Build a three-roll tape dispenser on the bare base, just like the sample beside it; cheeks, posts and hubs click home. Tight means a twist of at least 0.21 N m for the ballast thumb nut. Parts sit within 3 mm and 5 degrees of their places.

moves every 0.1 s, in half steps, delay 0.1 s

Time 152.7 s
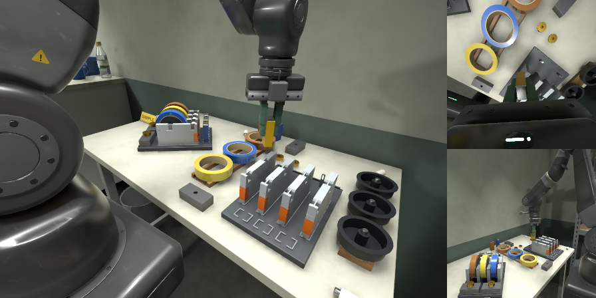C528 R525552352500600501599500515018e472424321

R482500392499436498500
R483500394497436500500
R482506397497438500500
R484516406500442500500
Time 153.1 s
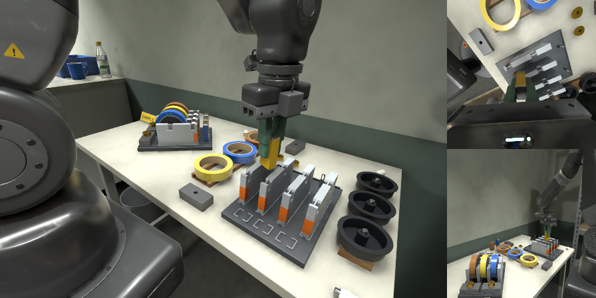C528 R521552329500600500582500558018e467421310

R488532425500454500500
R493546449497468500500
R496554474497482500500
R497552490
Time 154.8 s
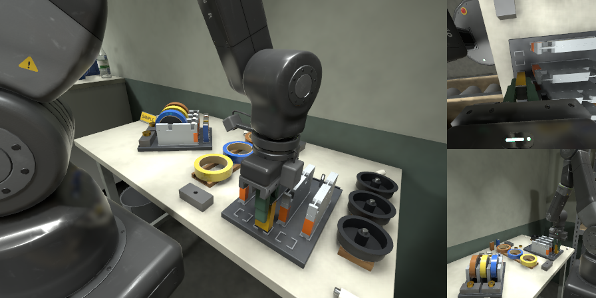C528 R519575317500600500564500577018e488429318

R499518498
R500528500
R500530500
R497526500
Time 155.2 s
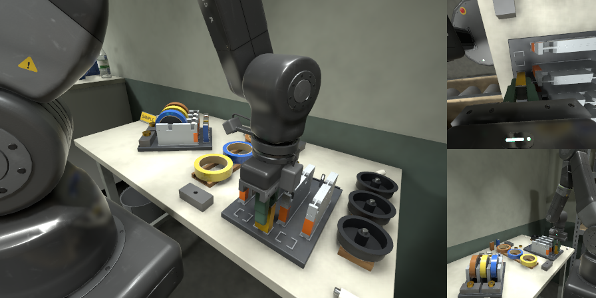C528 R520575317500600500564500577018e489429319

R499518498
R497510500
R497500500
R497494500
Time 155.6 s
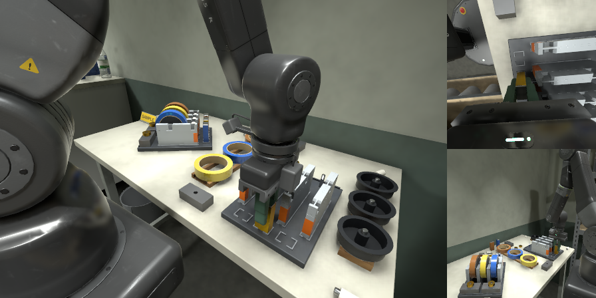C528 R520575317500600500564500577018e488429318

R497492500
hold
hold
R499492498500500500510
hold
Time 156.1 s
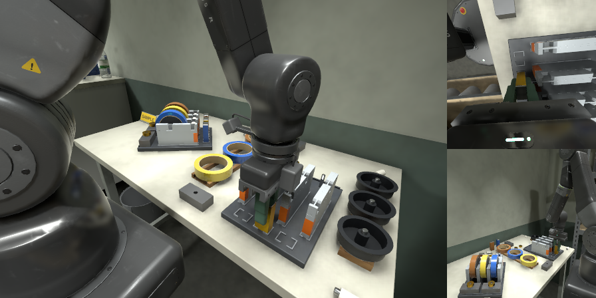C528 R520575317500600500564500577018e488429318

hold
hold
hold
hold
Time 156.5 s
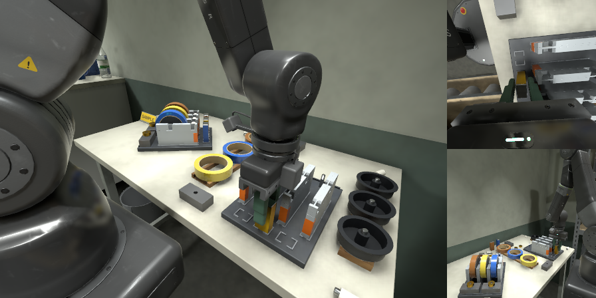C528 R520574317500600500564500577028e487429318

hold
R498488501
R498472501
R498450501
R498432504500502500500
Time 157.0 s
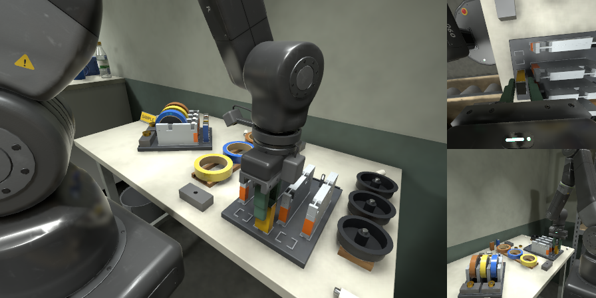C528 R520568317500600500564500577028e481425314

R504428519500510500500
R512438541498520501513
R520462569498534501500
R526484590497544502500
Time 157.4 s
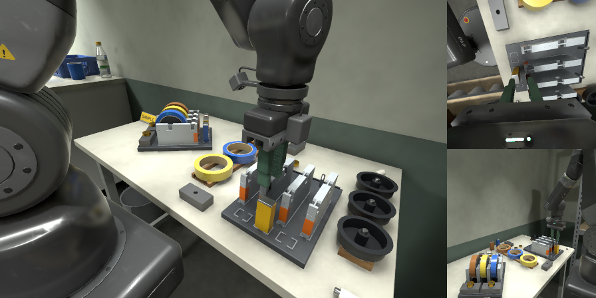C528 R522556325500600499574501567028e471422311

R529498602498550504500
R531504604500552503500
R531508604500552503500
R531508604500552503500
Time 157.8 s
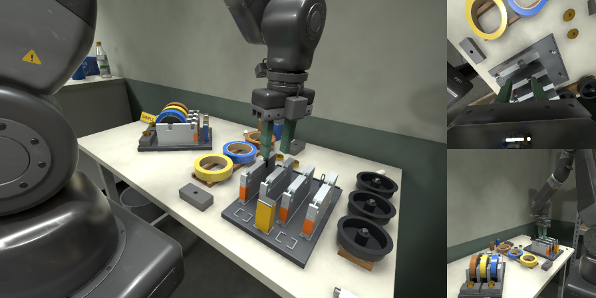C528 R529556347497600498594504535041e477426323

R531506604501552504500
R529504602502552503500
R529506602502552503500
R531506604501552502500
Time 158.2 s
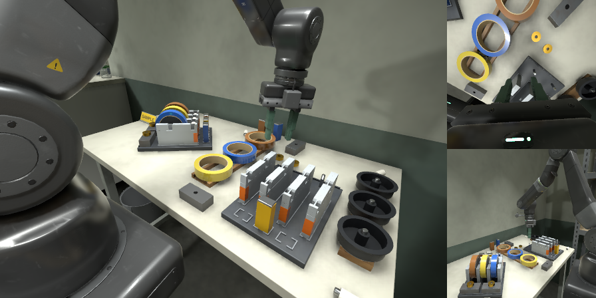C528 R535558370494600500600506497041e484433335

R531506604501552502500
R531504604502552503500
R531504604502552503500
R531506604504552502500
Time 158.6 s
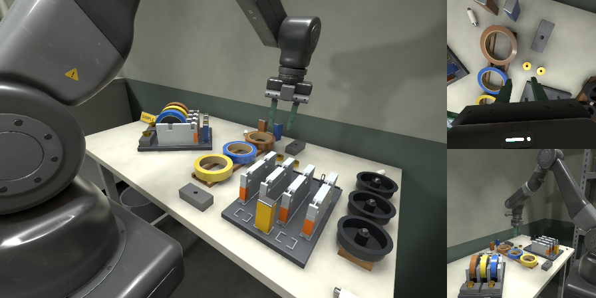C528 R542559393492600503591508459041e489442347

R529506602504550502500
R529504598504548502500
R528504586504544502500
R522504571504538502500
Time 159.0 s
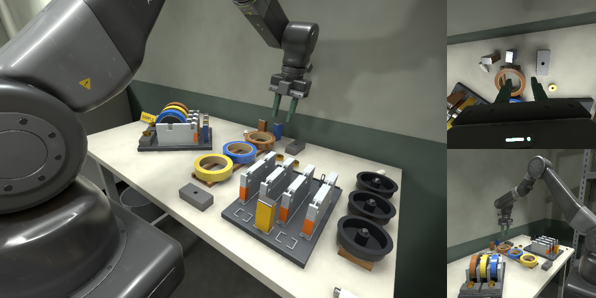C528 R549561414492599507571511430041e493453358

R513502549503526500500
R507500530502514499500
R504498512502506499500
hold
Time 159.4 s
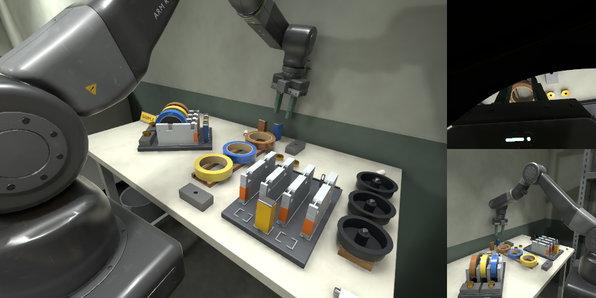C528 R551561422493599509561512421041e495457362

R499498498
hold
hold
R497508500
R498520501
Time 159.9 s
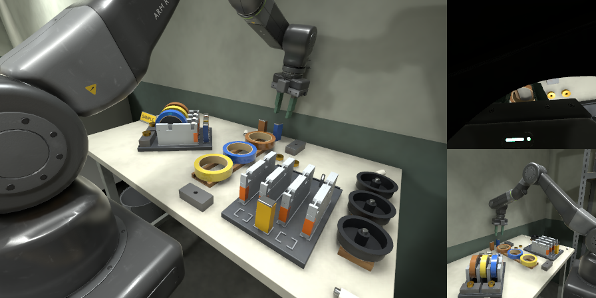C528 R551562422493599510561512421041e495457362

R497536502
R495548504500502500500
R495550504
R495544504
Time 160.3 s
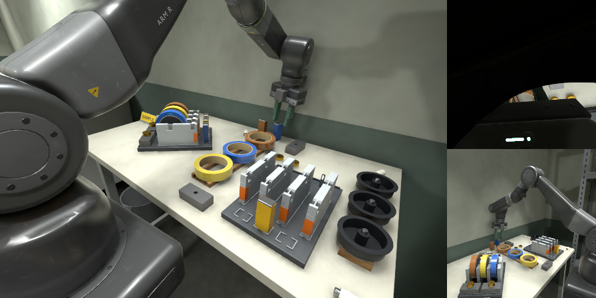C528 R551571423493599510560512421041e496462365

R497530502501500502500
R496518501
R499506498500500500500
R499500498
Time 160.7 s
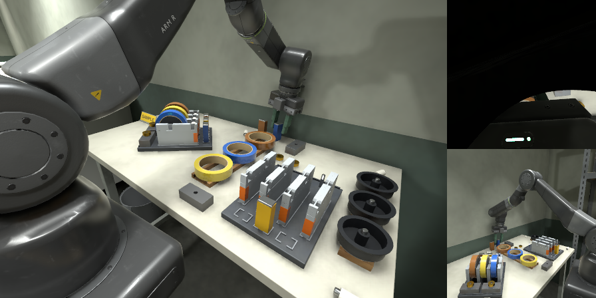C528 R550576423492599510560512421041e497465366

hold
R499498498500500500460
hold
hold
hold
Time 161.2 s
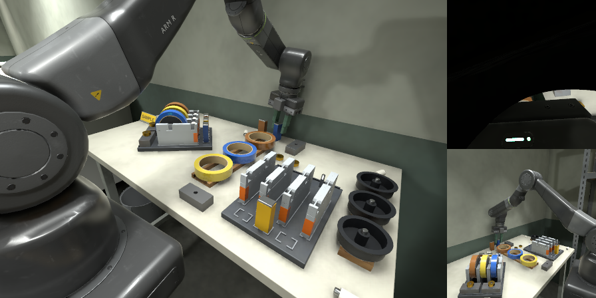C528 R550576423492599510560512421018e497465366

hold
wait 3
R497486500
R499470498
R497446492500502500500
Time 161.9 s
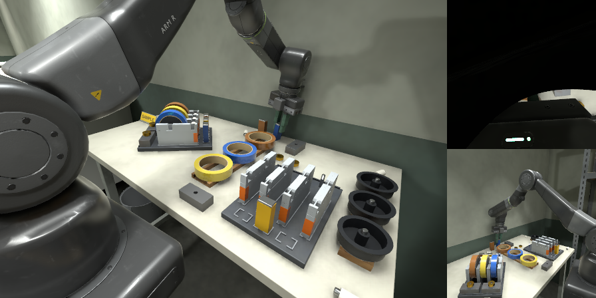C528 R550574423492599510560512421018e497463365

R493430483500506500500
R484422465499514498500
R476426443497522500500
R469442426497528500500
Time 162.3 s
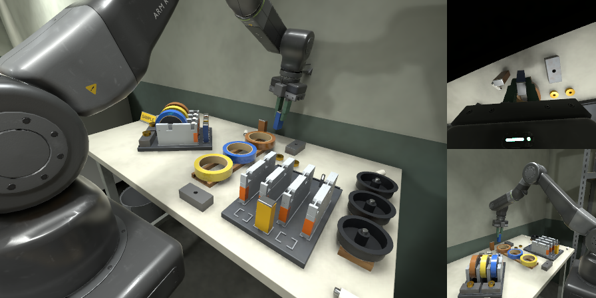C528 R548560418494599510554511417018e492451357

R464462413497534500500
R464476405496536498500
R463482404496536498500
R460484403496536501500
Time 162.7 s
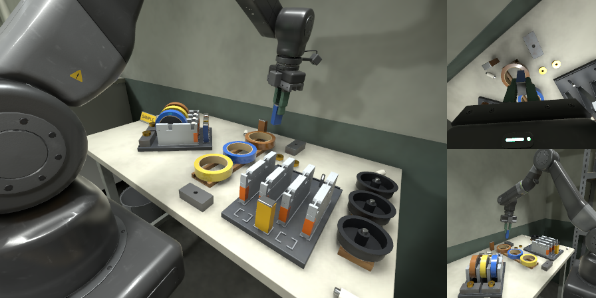C528 R541552399497600509532509406018e484438344

R460484403496538501500
R461484405494538499500
R460484403494536499500
R460484403497536500500
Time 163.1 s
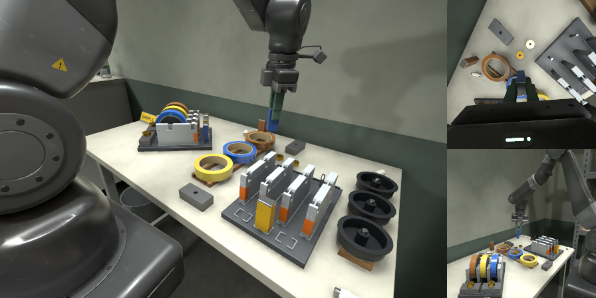C528 R533549379500600506504506400018e476428331

R460484403497536500500
R461486405496538501500
R461486405496538501500
R460484403497536502500
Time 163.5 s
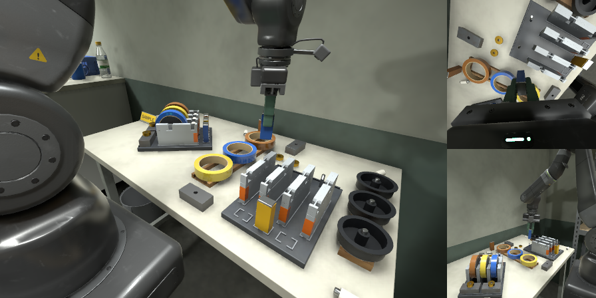C528 R524546358501600504476504403018e467422318

R460484403497536502500
R461490405494536502500
R462500409494536502500
R467516420497530502500
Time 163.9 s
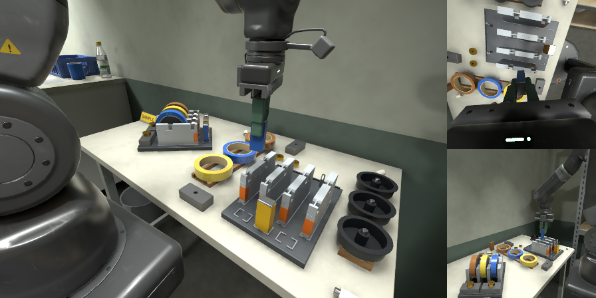C528 R516544338501600501451502413018e458418306

R473534435498524501500
R481552457498518501500
R488564474498512501500
R495564489
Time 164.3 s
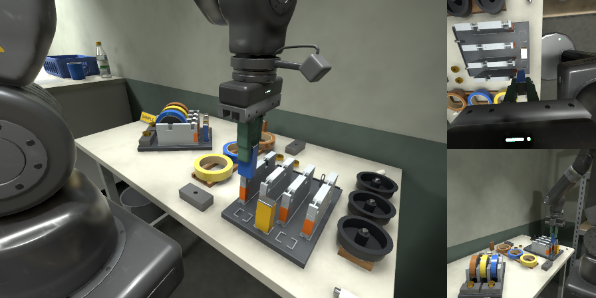C528 R511553325500600500437500422018e462419307

R498558497
R499544498
R499528498
R497512500
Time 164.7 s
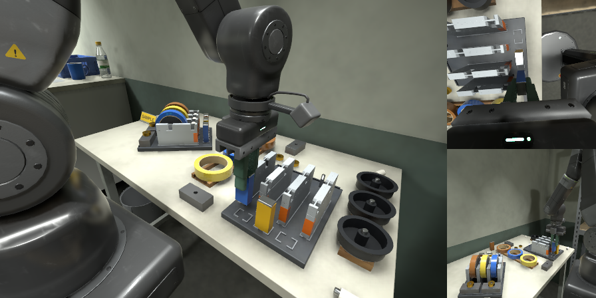C528 R510564324499600500436500423018e472422315

hold
hold
hold
R500500500
hold
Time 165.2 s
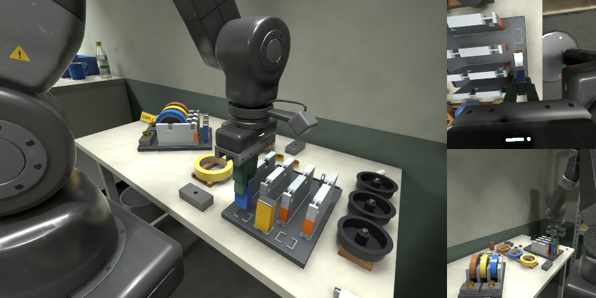C528 R510565324500600500436500423018e472423315

hold
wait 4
R500514500499500498500
R500528500
R500528500
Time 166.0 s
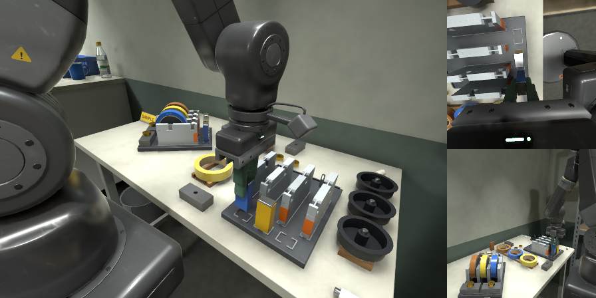C528 R510568324500600500436500423018e475424318

R500522500499500498500
R499518498
R499518498
R500520500
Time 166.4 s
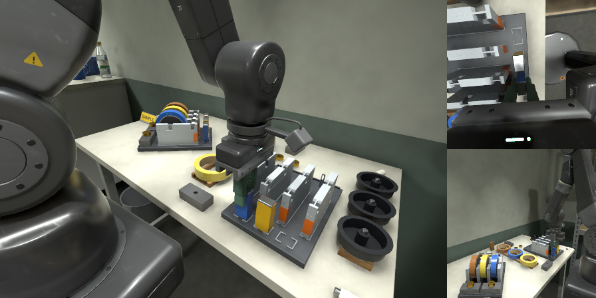C528 R511572324501600499436500423018e479426321

R500524500
R497526500
R497524500
R497516500
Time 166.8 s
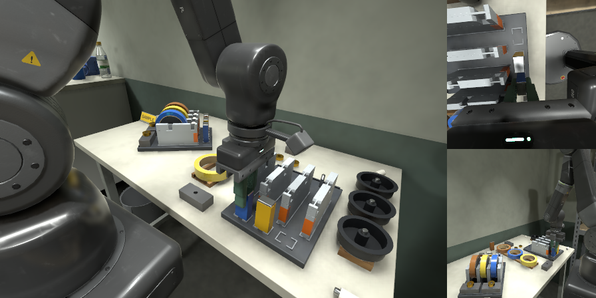C528 R511572324500600500436500423017e480426321

R497506500
R497498500
R497492500
R497490500
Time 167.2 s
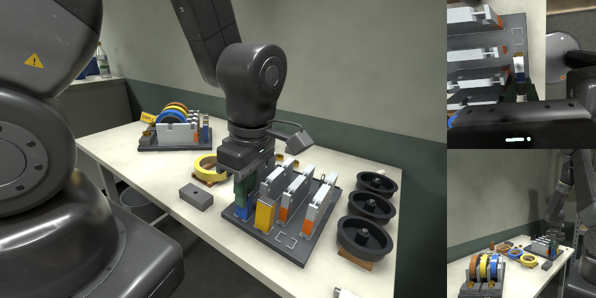C528 R511572324500600500436500423017e479426321

hold
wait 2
R499490498499498498510
hold
R497492500
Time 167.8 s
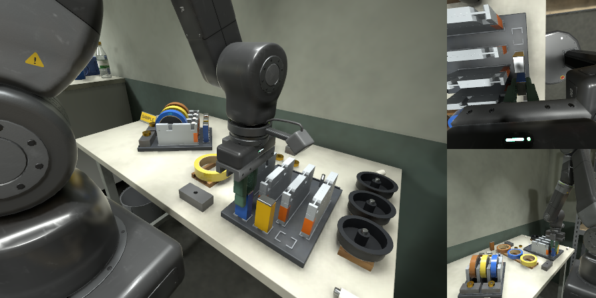C528 R511572324500600499436499423017e479426321

hold
hold
hold
hold
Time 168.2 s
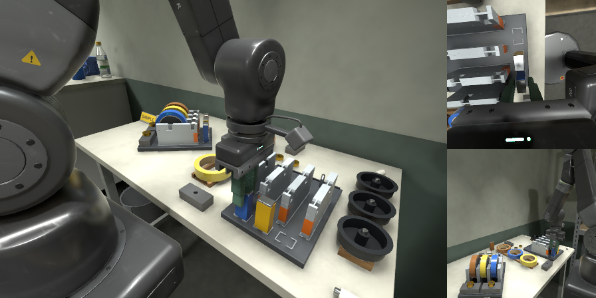C528 R511571324501600499437500423027e478426320

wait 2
R500488500
R500474500
R501452504
R501438512
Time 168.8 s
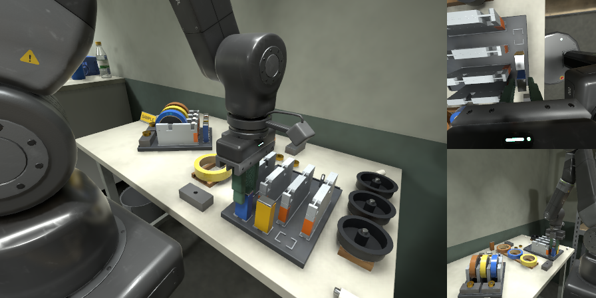C528 R511567324501600499437500423027e472423316

R506440533502502499500
R511454556502502499513
R519478580502502499500
R523498597503502498500
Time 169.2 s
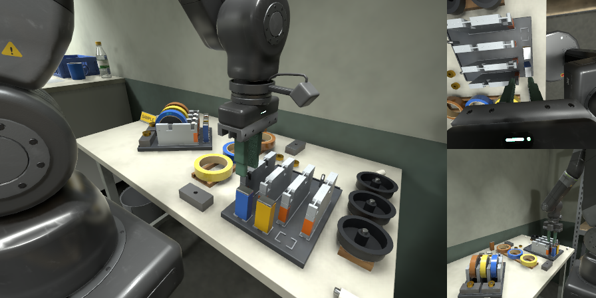C528 R513556333502600500436501423027e465421314

R526508604
R524510606504502499500
R523510604504502499500
R522508602503502498500
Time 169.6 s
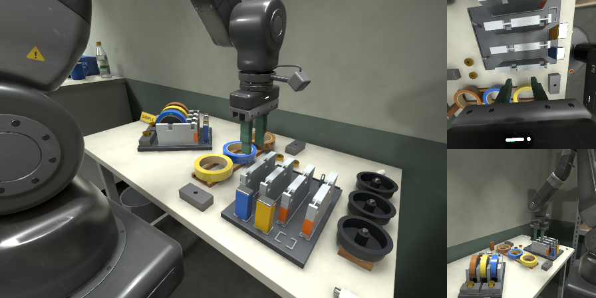C528 R518557355502600502435503424040e471425326

R525508603505504496500
R525508603
R525508603503502498500
R525508603505502496500
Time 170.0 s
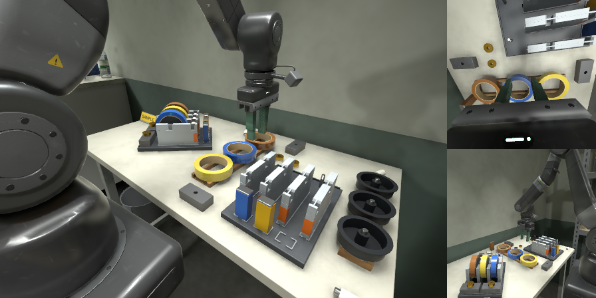C528 R523559378504600503433505426040e475432339

R522508602505502496500
R524508601503502498500
R524508601503502498500
R524506601505504496500
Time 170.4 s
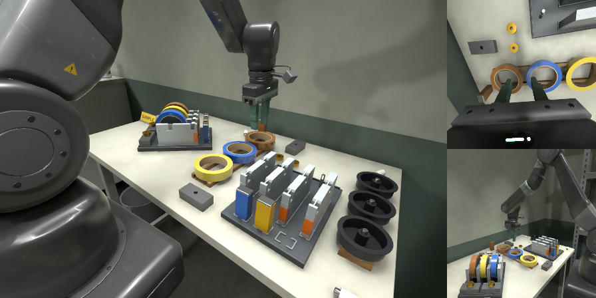C528 R529562400506600505432508427040e478440351

R523506600
R523508597503502498500
R520506586503502498500
R516504570503502498500
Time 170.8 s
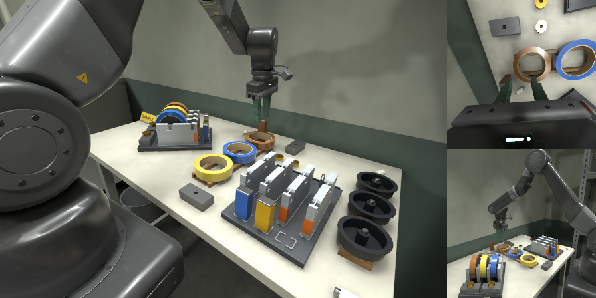C528 R534563422508599507431510429040e481450363

R512502548
R507502527
R503500510
R500498503
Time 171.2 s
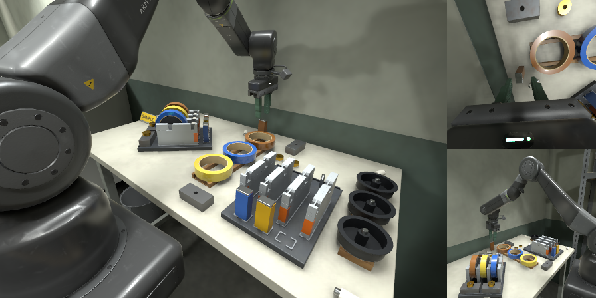C528 R536564431509599508430511429040e482455367

R500496500502500499500
R499498498
hold
hold
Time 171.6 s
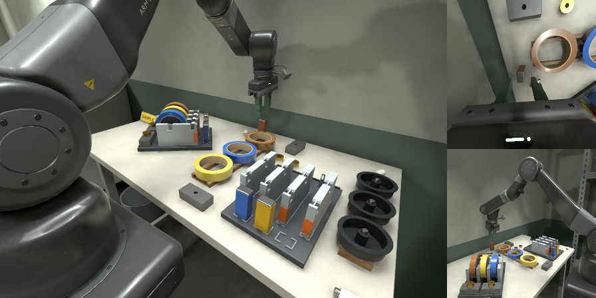C528 R536564431509599508430512429040e482454367

hold
hold
hold
R500498497
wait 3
R499508498
R500518500
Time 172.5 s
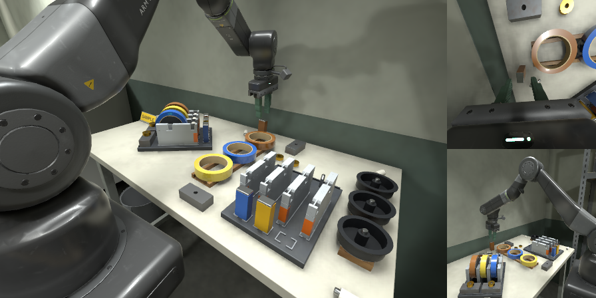C528 R536564431509599508430512429040e482455367

R503536500501502502500
R503546500
R503550500
R503544500
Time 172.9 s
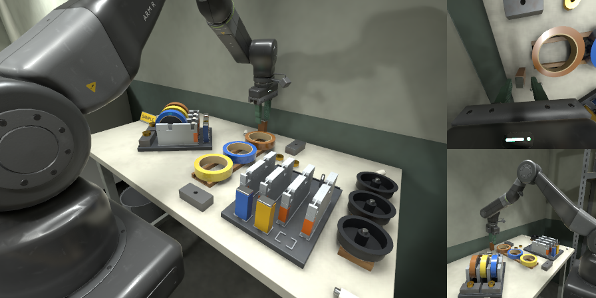C528 R537573432508599509430512430040e484460370

R503530500
R502516499
R499506498
hold
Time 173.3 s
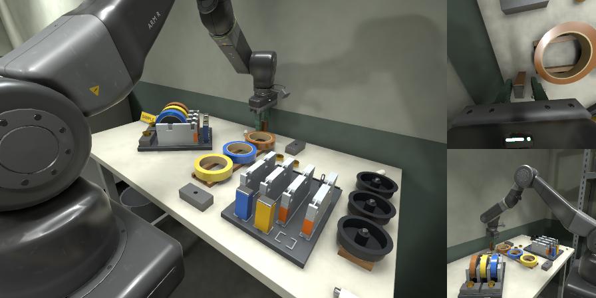C528 R537579432508599508430512430040e485462372

hold
R500498500500500500460
hold
R500498497
